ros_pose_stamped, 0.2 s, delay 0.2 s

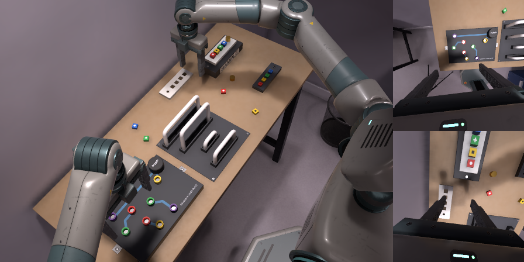R 719 -361 86, -1 0 -100, -100 8 1, 77. L 511 237 265, 0 0 -100, 0 -100 0, 128. Base. Camera 179 386 1065, 32 -44 -84, -85 -52 -6
right_pose: {position: {x: 0.7188, y: -0.3615, z: 0.0863}, orientation: {x: 0.676, y: -0.737, z: -0.006, w: 0.003}}
right_gripper: {position: 0.0775}
left_pose: {position: {x: 0.5113, y: 0.2374, z: 0.2652}, orientation: {x: -1.000, y: -0.001, z: 0.001, w: 0.001}}
left_gripper: {position: 0.1280}
base: {forward: 0.0000, left: 0.0000, turn_left: 0.000}

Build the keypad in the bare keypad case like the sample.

right_pose: {position: {x: 0.7743, y: -0.3216, z: 0.0451}, orientation: {x: 0.677, y: -0.736, z: -0.002, w: 0.001}}
left_pose: {position: {x: 0.5114, y: 0.2379, z: 0.2649}, orientation: {x: -1.000, y: 0.000, z: 0.001, w: 0.000}}
base: {forward: 0.0000, left: 0.0001, turn_left: 0.000}
